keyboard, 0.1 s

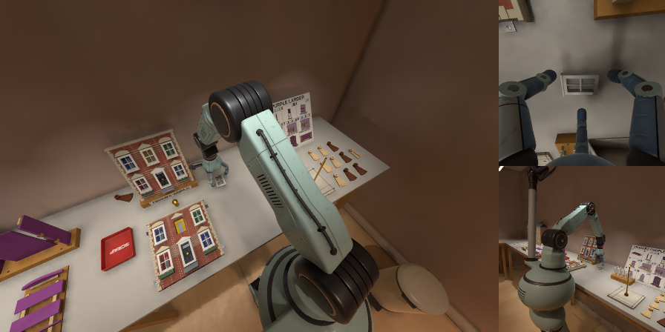R -172 688 494, 0 100 0, 11 0 99, 87, tips 0 -51 146, 45 25 146, -44 26 147. Base. Camera 745, 0 78 63, 100 0 0

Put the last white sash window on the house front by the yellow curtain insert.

> f9 s1
